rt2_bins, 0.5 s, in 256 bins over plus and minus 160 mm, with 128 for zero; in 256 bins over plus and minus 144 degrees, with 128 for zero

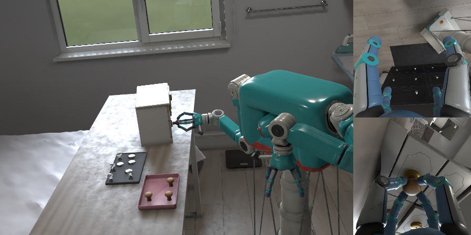R 134 -706 83, 85 -53 1, -16 -24 96, 28, tips 0 -21 122, 21 0 122, 0 20 121, -20 0 122. L 376 253 250, 0 1 -100, 0 -100 -1, 126, tips 0 73 123, 73 0 123, 0 -73 123, -73 0 123. Base. Camera 1284 1073 1065, -49 -77 -41, -81 58 -11

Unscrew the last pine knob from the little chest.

0 127 129 128 158 111 123 179 128 120 130 138 128 131 128 137 131 117 128 131 128 128 128 128 128 128 0 128 128 128 128 128 128 128 128 128 128 128 128 128 128 128
